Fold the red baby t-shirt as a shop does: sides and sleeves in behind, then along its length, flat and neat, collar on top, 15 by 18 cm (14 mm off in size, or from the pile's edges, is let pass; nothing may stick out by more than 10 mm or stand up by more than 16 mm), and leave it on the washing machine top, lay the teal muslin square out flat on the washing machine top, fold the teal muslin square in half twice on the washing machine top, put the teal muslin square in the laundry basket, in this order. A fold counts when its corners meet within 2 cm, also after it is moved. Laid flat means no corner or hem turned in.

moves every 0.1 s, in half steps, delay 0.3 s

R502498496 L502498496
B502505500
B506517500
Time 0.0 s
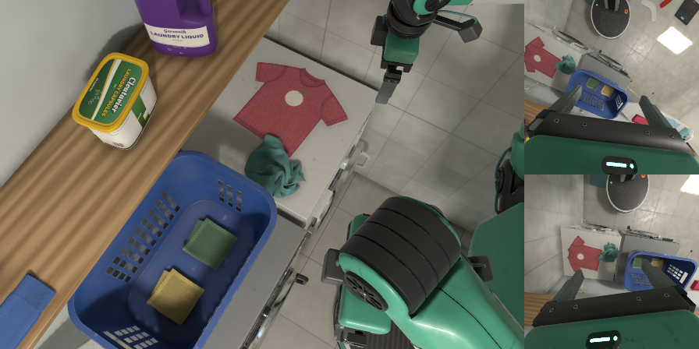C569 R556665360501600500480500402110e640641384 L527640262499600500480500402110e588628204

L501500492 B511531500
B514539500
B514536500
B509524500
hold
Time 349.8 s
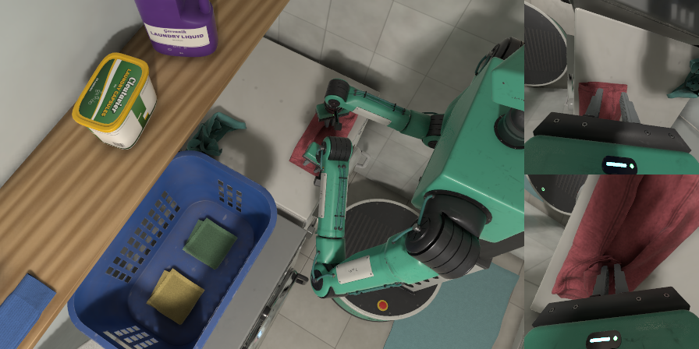C569 R557848432501600500403501475011e644814406 L538826380476596514418472549033e547804284

hold
R502500498
hold
R502500498
R502500498
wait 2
R502488498
R502476500500500500503
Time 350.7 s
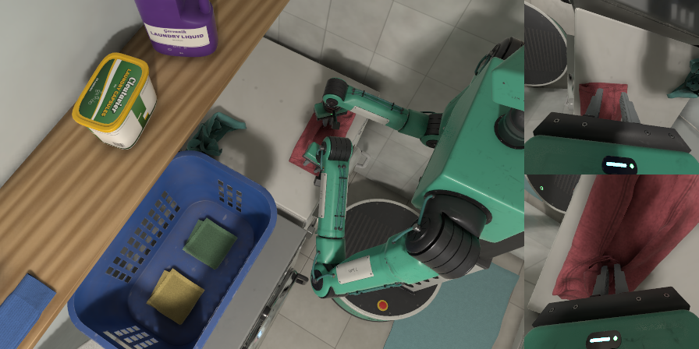C569 R556849433500600500403500475011e643814406 L538826380476596514418472549033e547804284

R500468502500502502500
R502464502500504502505
R506462500501510506500
R508464503505518512504
R514466503507522515500
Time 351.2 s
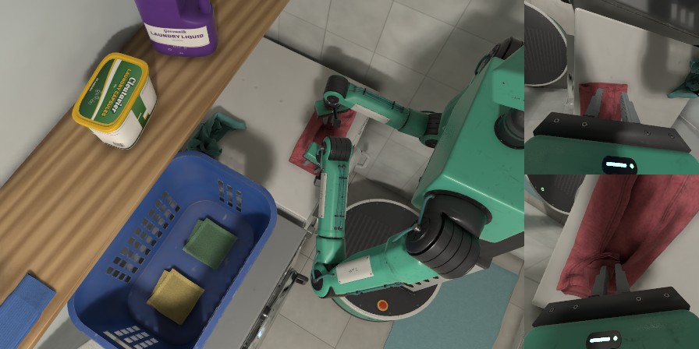C569 R556842433499600500403499477019e642814406 L538826380476596514418472549033e547804284

R518466505507522515504
R520470506507520515500
R522474506507520513503
R522480506505518510500
R518484505503514510500
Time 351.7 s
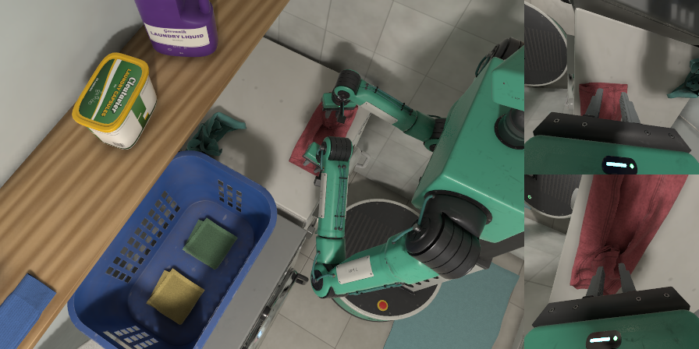C569 R560834434487599507401487496030e648814401 L538826380476596514418472549033e547804284

R512492503
R506496500502502502500
hold
hold
R504502498500494496500
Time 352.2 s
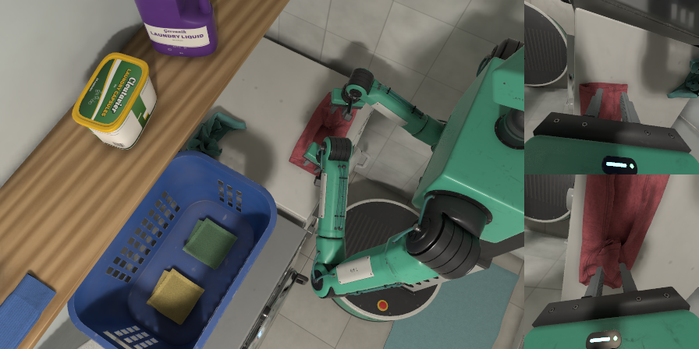C569 R563831435482598510402481504030e652815397 L538826380476596514418472549033e547804284

R506502499499488494500
R508504501497484492500
R508506501497482490497
R506510500495478490500
R508512501495478490500
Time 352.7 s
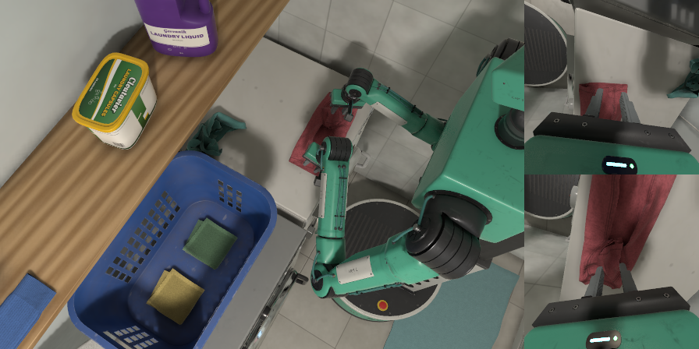C569 R564832436486599508401486495029e652815399 L538826380476596514418472549033e547804284

R508516501495476488500
R508518499497476488497
R506518500497476488500e497498536
R506518500495478490500
R506520500497484494500
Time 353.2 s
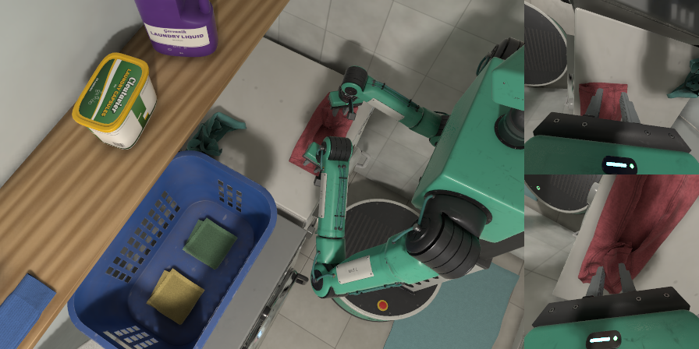C569 R565836436495600503403495477024e651814406 L538826380476596514418472549033e547804284

R504522498498492496500
R504520498
R502518498
R502510498
hold
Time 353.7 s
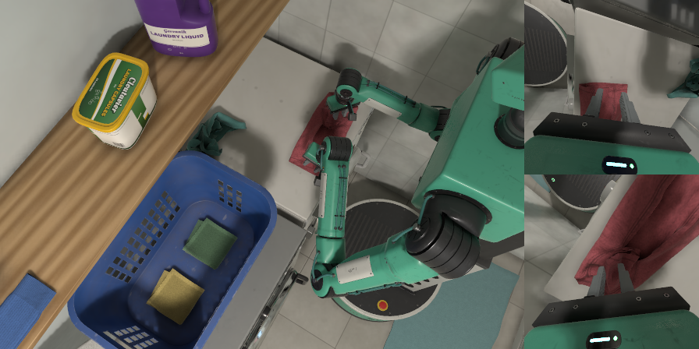C569 R566842436501600500406501465024e652814411 L538826380476596514418472549033e547804284

hold
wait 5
R502502498
R504506498
R504512498
R504514498
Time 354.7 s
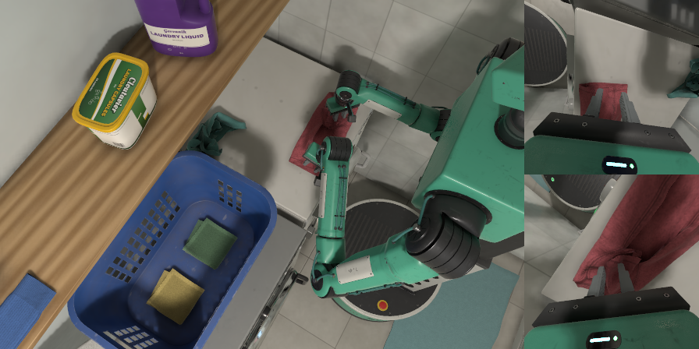C569 R566843436500600500406501465024e652814410 L538826380476596514418472549033e547804284

R504512496500500502500
R504510496
hold
hold
hold
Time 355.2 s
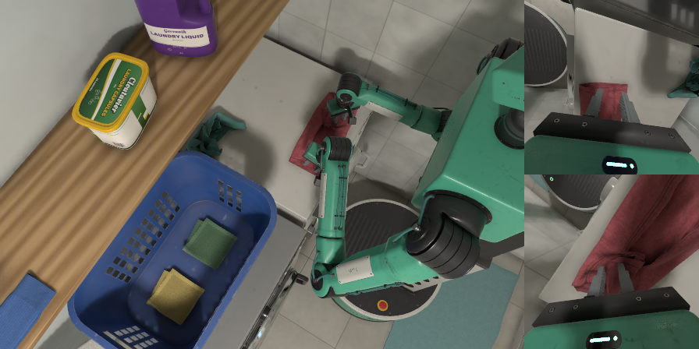C569 R567847435500600500406500465024e654814409 L538826380476596514418472549033e547804284

R502498500500500500495
R502500500500500500490
hold
R502498500498500500497
R502498500498500500493
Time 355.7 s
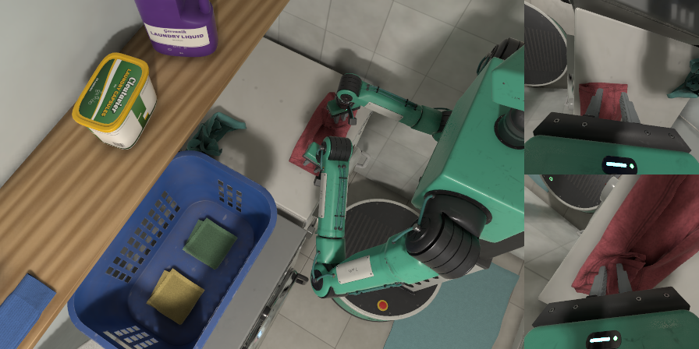C569 R567847435500600500406500465014e654814409 L538826380476596514418472549033e547804284

R500498498500500500500
hold
R502498498500500500495
hold
hold
